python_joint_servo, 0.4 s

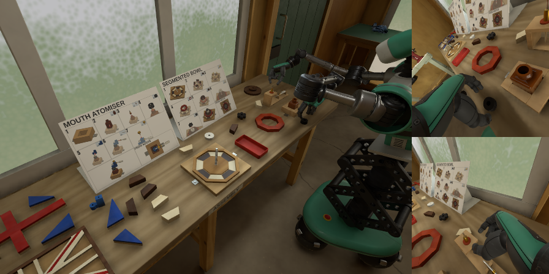R joints 78 15 -46 63 80 -63 19, 669 42 124, -27 61 -74, 91 41 0, 16, tips 15 25 124, 15 68 125, 7 44 75, -10 40 66, -22 39 60. L joints 113 29 -103 124 81 -114 162, 404 109 56, 0 0 -100, -35 -94 0, 60, tips 15 -9 124, 24 -84 125, 6 -84 125, -10 -40 66, -21 -39 59. Torso joints 156. Base. Camera -19 1269 789, 56 -54 -63, -69 -73 1
right.servo_j([1.370, 0.266, -0.800, 1.101, 1.399, -1.092, 0.336])
right.gripper.move(0.016)
right.move_thumb(0.015, 0.025, 0.124)
right.move_index(0.015, 0.068, 0.125)
right.move_middle(0.007, 0.044, 0.075)
right.move_ring(-0.010, 0.040, 0.066)
right.move_little(-0.022, 0.039, 0.060)
left.servo_j([1.968, 0.510, -1.805, 2.162, 1.408, -1.985, 2.826])
left.gripper.move(0.060)
left.move_thumb(0.015, -0.009, 0.124)
left.move_index(0.024, -0.084, 0.125)
left.move_middle(0.006, -0.084, 0.125)
left.move_ring(-0.010, -0.040, 0.066)
left.move_little(-0.021, -0.039, 0.059)
torso.move(0.156)
base.move(0.000, 0.000, 0.000)

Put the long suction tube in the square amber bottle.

right.servo_j([1.335, 0.231, -0.830, 1.135, 1.347, -1.045, 0.389])
right.move_ring(-0.010, 0.041, 0.066)
right.move_little(-0.021, 0.039, 0.060)
left.servo_j([1.967, 0.509, -1.804, 2.162, 1.407, -1.985, 2.825])
left.move_middle(0.006, -0.085, 0.125)
left.move_ring(-0.010, -0.040, 0.065)
